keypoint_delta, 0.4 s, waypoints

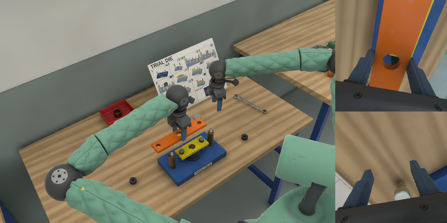R 175 1035 1154, 0 100 1, 23 1 -97, 60. L -14 968 904, 0 100 0, 57 0 -82, 52. Base. Camera 1147, -4 68 73, 100 7 0

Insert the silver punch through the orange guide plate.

R407500472474501488526500511 L552496500494501507505501491 B500500500
